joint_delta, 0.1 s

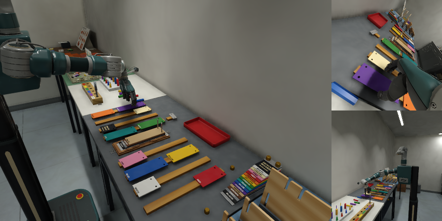R joints 77 -4 -103 61 -110 109 -22, 541 46 48, 0 -2 -100, -2 -100 2, 63, tips 15 8 125, 24 85 126, 7 86 126, -10 40 66, -22 39 59. Torso joints 763. Base. Camera 119 -1028 598, 47 75 -47, 85 -53 0

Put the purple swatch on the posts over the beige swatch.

R494498502496494499499501t500500500i500500500m500500500r500500500l500500500 B500500500
